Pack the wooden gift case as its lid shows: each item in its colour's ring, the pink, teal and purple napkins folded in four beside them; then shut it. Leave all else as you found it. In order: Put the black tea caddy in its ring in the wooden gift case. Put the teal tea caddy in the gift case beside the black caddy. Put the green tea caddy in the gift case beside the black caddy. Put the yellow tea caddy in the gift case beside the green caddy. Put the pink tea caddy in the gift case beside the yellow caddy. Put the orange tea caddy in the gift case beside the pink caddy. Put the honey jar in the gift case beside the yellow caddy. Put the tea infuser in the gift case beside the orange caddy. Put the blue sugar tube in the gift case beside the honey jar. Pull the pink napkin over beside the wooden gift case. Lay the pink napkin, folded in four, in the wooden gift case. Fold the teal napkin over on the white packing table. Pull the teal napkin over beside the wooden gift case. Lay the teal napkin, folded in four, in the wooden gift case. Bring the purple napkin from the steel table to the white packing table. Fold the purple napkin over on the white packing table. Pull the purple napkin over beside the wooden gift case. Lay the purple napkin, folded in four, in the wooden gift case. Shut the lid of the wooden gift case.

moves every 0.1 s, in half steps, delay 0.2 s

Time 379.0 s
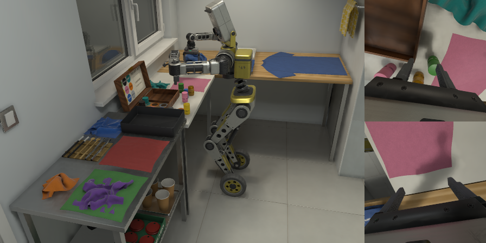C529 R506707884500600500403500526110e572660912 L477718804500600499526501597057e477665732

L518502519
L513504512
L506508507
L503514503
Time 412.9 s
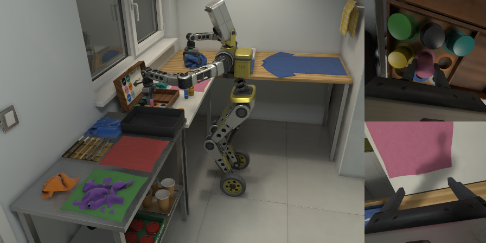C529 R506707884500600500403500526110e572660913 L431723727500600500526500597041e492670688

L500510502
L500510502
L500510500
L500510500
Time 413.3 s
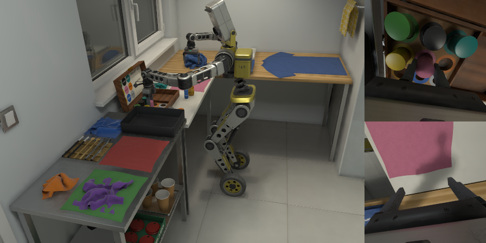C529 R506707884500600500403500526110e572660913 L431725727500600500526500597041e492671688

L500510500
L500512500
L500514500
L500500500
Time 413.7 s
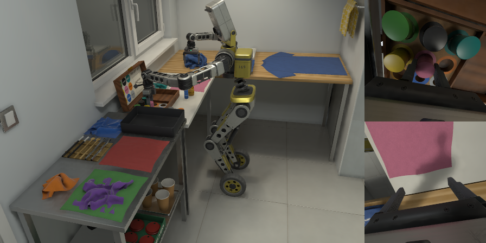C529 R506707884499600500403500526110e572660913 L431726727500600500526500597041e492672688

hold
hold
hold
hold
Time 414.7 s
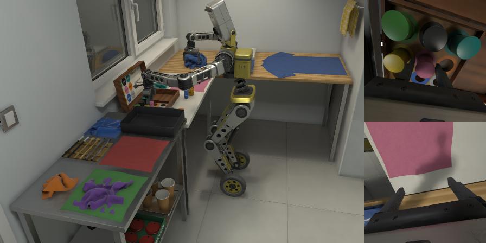C529 R506707884500600500403500526110e572660913 L431727727500600500526500597051e492672688

hold
L500494500
L502484500
L502474500
L500464500
L500462500
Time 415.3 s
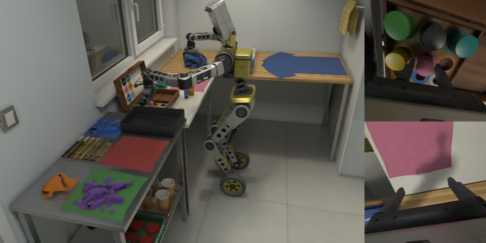C529 R506707884500600500403500526110e572660913 L431723727500600500526500597051e492671688

L500468500
L500478500
hold
hold
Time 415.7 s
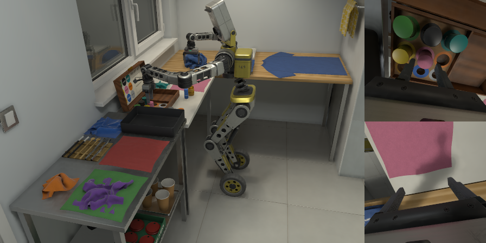C529 R506707884500600500403500526110e572660913 L431717727500600500526500597051e491669688

hold
L505500497
L512500491
L521500485
L531502481
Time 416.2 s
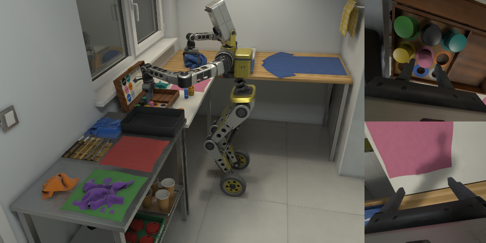C529 R506707884500600500403500526110e572660913 L432716727500600500526500597051e492668686

L542502477
L549500473502502500503
L555500470
L558502465500500500500
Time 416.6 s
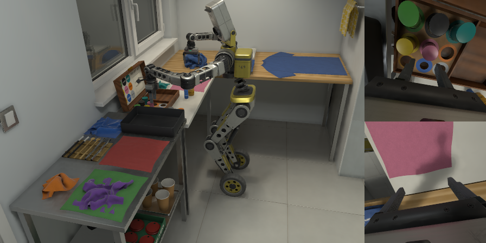C529 R506707884500600500403500526110e572660913 L440716722500600500526500596053e499669678

L564502464
L566500463
L567500461
L567502461
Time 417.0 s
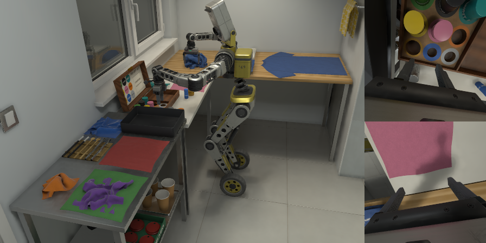C529 R506707884500600500403500526110e572660913 L453717714499600500527500596054e512667668

L566502463
L562502464
L556502467
L551502471
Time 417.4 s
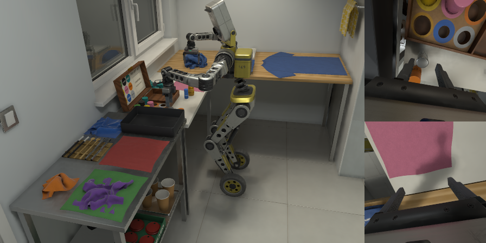C529 R506707884500600500403500526110e572660913 L468717706499600500527500596054e527663661

L544502474
L536502478500500498503
L526502486e529498494
L518504490e521502495
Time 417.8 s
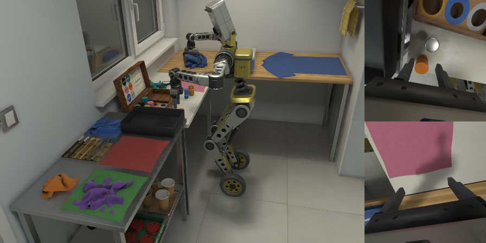C529 R506707884500600500403500526110e572660913 L479717700500600500527500596054e539660658

L509508494
L503514497
L502524500
L500532500
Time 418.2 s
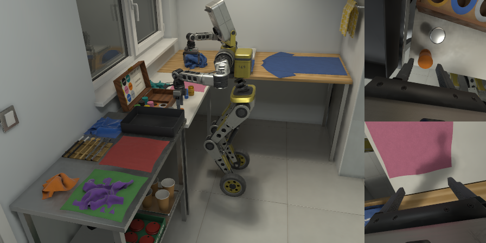C529 R506707884500600500403500526110e572660913 L482719698500600500527500596057e542660657

L500534500
L500532500
L500524500
L500516500
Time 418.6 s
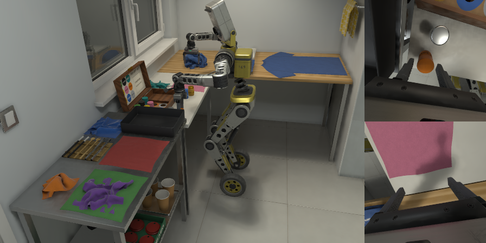C529 R506707884500600500403500526110e572660913 L482726698500600500527500596057e541660657

hold
L500502500
L500500500500500500475
hold
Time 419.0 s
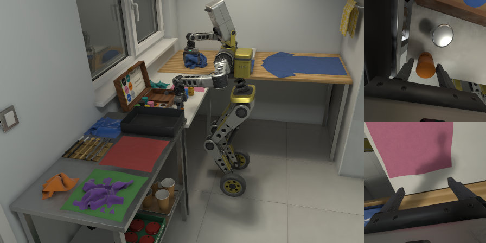C529 R506707884500600500403500526110e572660913 L482729698500600500527500596057e541660658

hold
hold
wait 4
L500490500
L500476500
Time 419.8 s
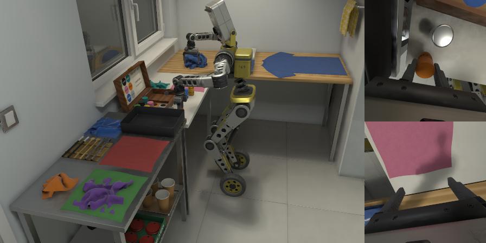C529 R506707884500600500403500526110e572660913 L482729698500600500527500596041e541660658

L500458500
L500446500
L500438498
L500436498
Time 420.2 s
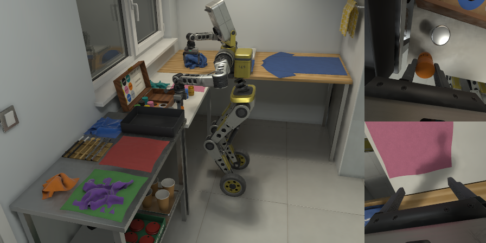C529 R506707884500600500403500526110e572660913 L482722698500600500527500596041e542659657

L500442500
L500452502
L493464506500498500500
L483472514
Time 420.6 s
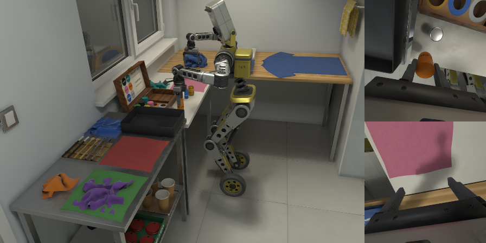C529 R506707884500600500403500526110e572660913 L483709698500600500527500596041e542659657

L475482524500500500500
L470492531
L459498540
L449500548
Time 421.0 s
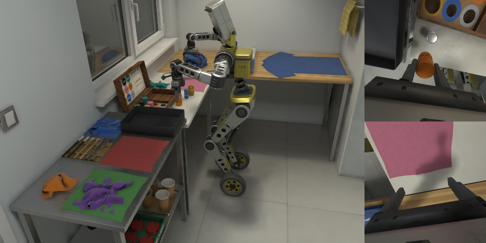C529 R506707884500600500403500526110e572660913 L478703701500600500526500597041e534661659

L441502556
L436502563
L430502566e413510550
L427502569e416504557
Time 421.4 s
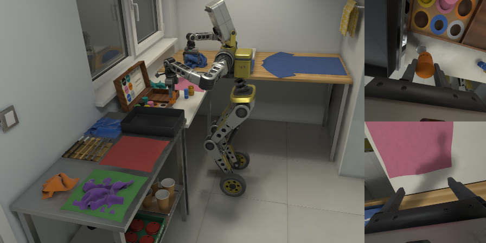C529 R506707884500600500403500526110e572660913 L467703713500600500526500597041e515665666

L427502569e423506562
L430502566e434504562
L436502563
L442502555
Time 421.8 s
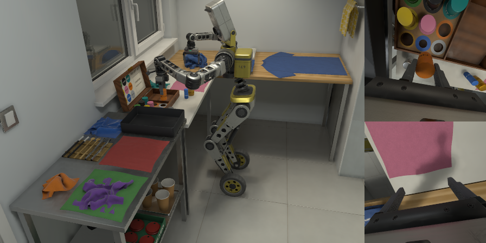C529 R506707884500600500403500526110e572660913 L451704728501600500526500597041e498666680

L452504545
L463504535
L476506522
L488510511
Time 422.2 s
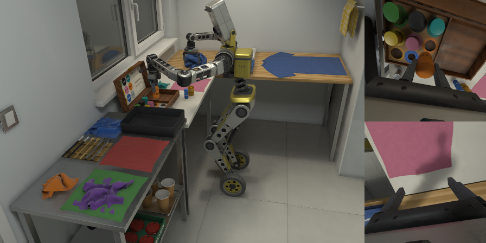C529 R506708884500600500403500526110e572660913 L439704739501600500526500597041e489666692

L495518503
L496526501
L498532502
L498536502
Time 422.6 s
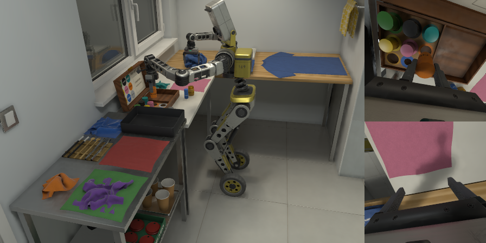C529 R506707884500600500403500526110e572660913 L436708741500600500526500597041e488668693

L498536502
L498534502
L498526500
L500518500
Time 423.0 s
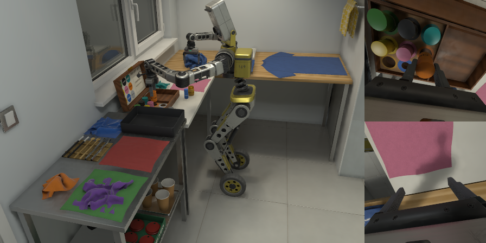C529 R506707884500600500403500526110e572660913 L436715742500600500526500597041e488671693

hold
hold
hold
L500502500
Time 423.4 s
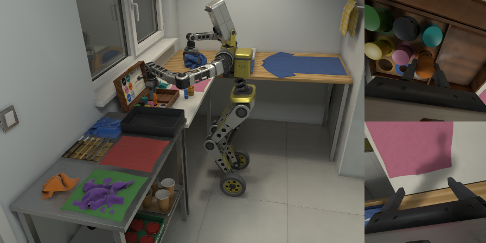C529 R506707884500600500403500526110e572660913 L436719742500600500526500597041e488672693

L500506500
L500508500
L500510500
L500510500
L500510500
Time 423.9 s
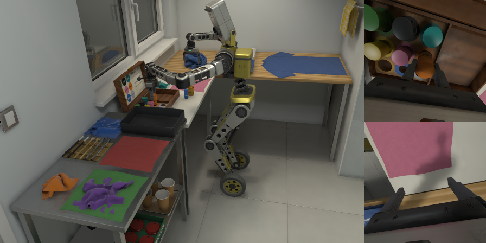C529 R506707884500600500403500526110e572660913 L435720742500600500526500597041e488673693

L500510500
L500510500
L500508500
L500508500
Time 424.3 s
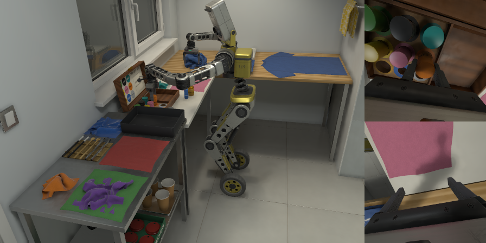C529 R506707884500600500403500526110e572660913 L436722742500600500526500597041e488673693

L500510500
L500510500
L500510500
L500510500
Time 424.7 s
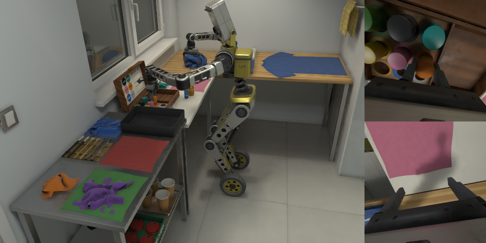C529 R506707884500600500403500526110e572660913 L435724742500600500526500597041e489674693

L500510500
L500508502
L500508502
L500512500
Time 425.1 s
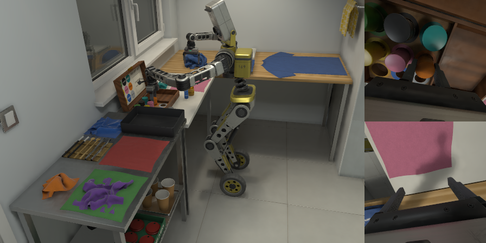C529 R506707884500600500403500526110e572660913 L435727742500600500526500597041e489675693

L500514500
L500500500
hold
hold
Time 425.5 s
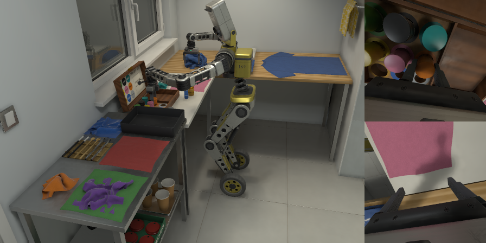C529 R506707884499600500403500526110e572660913 L435727742500600500526500597041e489675693

hold
hold
hold
L500502500500500500510
hold
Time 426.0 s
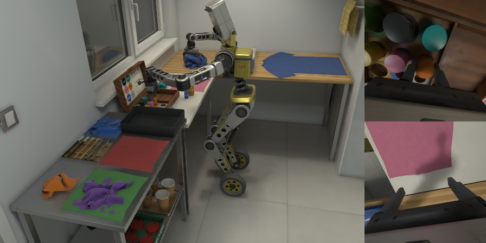C529 R506707884500600500403500526110e572660913 L435727742500600500526500597041e489675693

hold
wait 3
L500498500
L502488500
L502478500
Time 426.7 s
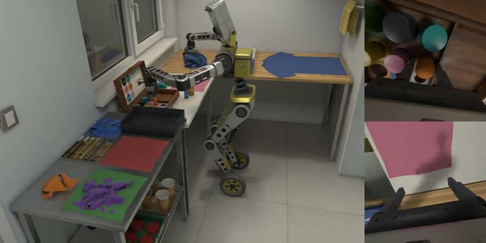C529 R506707884500600500403500526110e572660913 L435727742500600500526500597051e489675693

L500466500
L500460500
L500464500
L500474500
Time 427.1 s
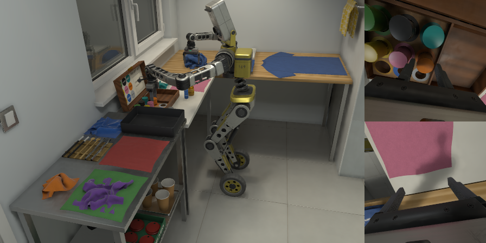C529 R506707884500600500403500526110e572660913 L436720742500600500526500597051e488673693

L500486500
hold
hold
hold
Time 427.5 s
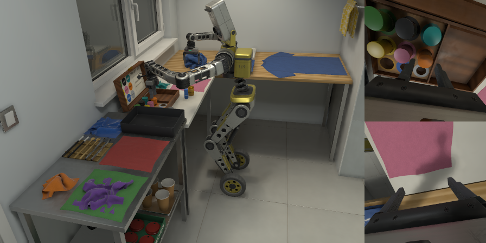C529 R506707884500600500403500526110e572660913 L436716742500600500526500597051e488672693

L503500503
L510500508
L518502515
L525502519
L532500526
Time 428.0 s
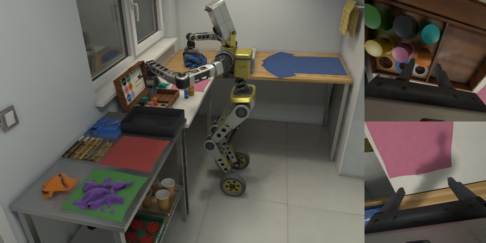C529 R506707884500600500403500526110e572660913 L438716744500600500526500597051e488672693

L539500530500500500503
L547500537
L552500540
L556500543
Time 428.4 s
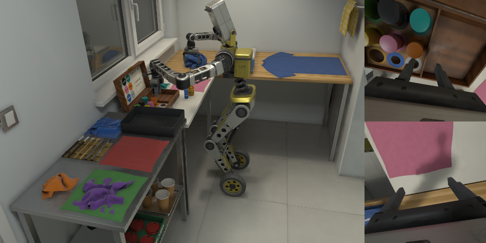C529 R506707884500600500403500526110e572660913 L446716751500600500526500597054e488673693

L559502546e493500514
L562502550e491500516
L564500551
L566500551
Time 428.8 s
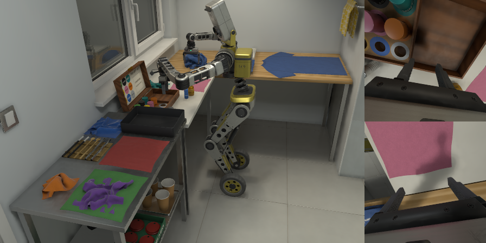C529 R506707884500600500403500526110e572660913 L459716761499600500526500597054e487674695

L567502553
L567502553
L566502551
L564500550e483494543
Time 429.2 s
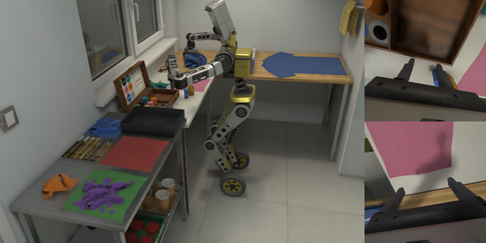C529 R506707884500600500403500526110e572660913 L474717773500600500526500597054e484676703

L562500548500500500503e482480547
L557500545e484484549
L552502542
L547502537
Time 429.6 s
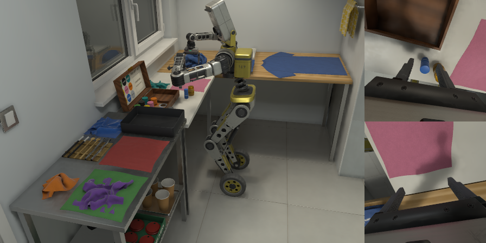C529 R506707884500600500403500526110e572660913 L488717784499600500526501597057e480673713

L542502534
L537502529
L530502524
L522502516
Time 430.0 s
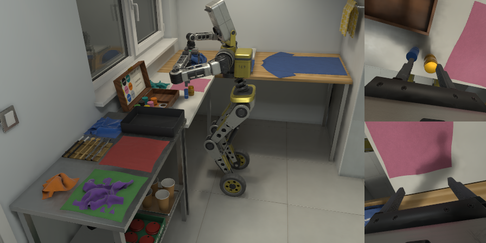C529 R506707884500600500403500526110e572660913 L497717791499600500526500597057e479674723

L514502509
L508506507
L503514503
L500522502
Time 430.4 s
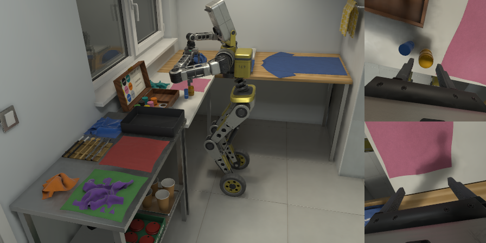C529 R506707884500600500403500526110e572660913 L501718794499600500526500597057e478675726

L500526500
L500528500
L500526500
L500520500
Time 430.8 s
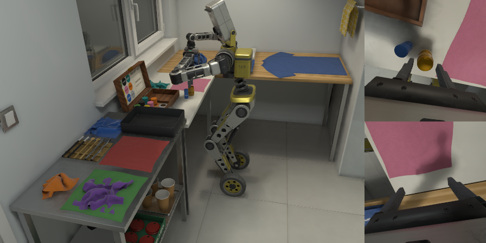C529 R506707884500600500403500526110e572660913 L501724794500600500526500597057e479678726

L500514500
L500508500
hold
hold
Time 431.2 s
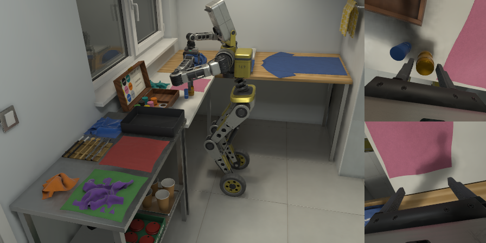C529 R506707884500600500403500526110e572660913 L501727794500600500526500597057e479680726

L500500500500500500475
hold
hold
hold
hold
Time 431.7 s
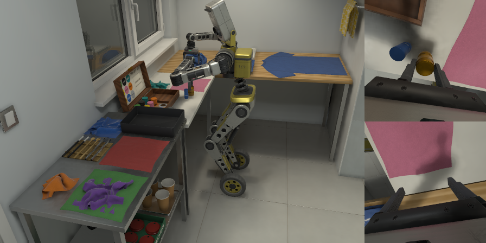C529 R506707884500600500403500526110e572660913 L501727794500600500526500597045e479680726

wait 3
L500488500
L500476500
L500458500
L500444500e493466506
L500436502e491442504
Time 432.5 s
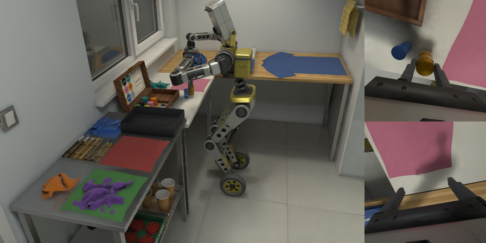C529 R506707884500600500403500526110e572660913 L501723794500600500526500597045e479678726

L500436500e492436500
Re500502500 L500442500e496440499
Re500500500 L500450498e499446496
L494462493e499464488
